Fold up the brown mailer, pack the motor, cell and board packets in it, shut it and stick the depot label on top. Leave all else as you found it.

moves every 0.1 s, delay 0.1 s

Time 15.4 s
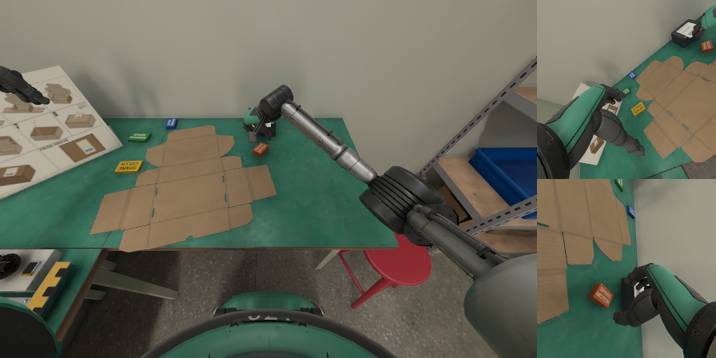C552 R495605382523592533417501556061t515511625i521586626m504588625r488587622l473588609e559570291 L391546318501600500499500400096t515512623i521394624m504394625r487393622l472396602e378558239 E500546

R499523501t500492500i500502500m500499500
R500510499
hold
hold
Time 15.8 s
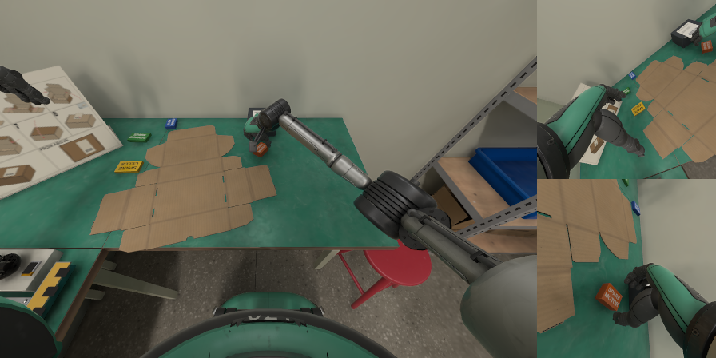C552 R494612383523591533417500556063t515508624i521586625m504586625r488587622l472589609e557572289 L391546318501600500499500400096t515512623i521394624m504394625r487393622l472396602e377558239 E500546

R500502500
R500513500
R500524500500499500500
R500525500
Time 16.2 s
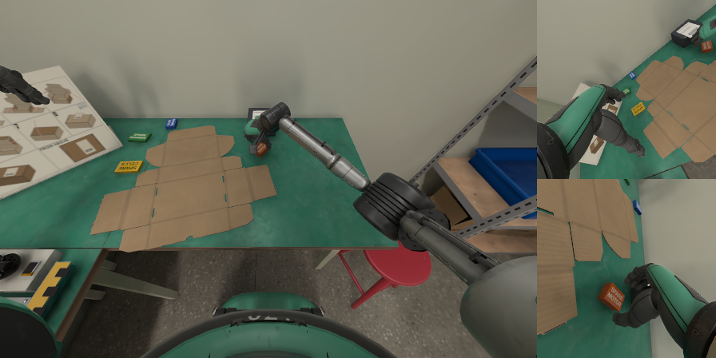C552 R494616383523591533417500556064t515507624i521586625m504586625r488587622l472589609e556572289 L391546318501600500499500400096t515512623i521394624m504394625r487393622l472396602e377558239 E500546

R500519500
R500509500
hold
hold
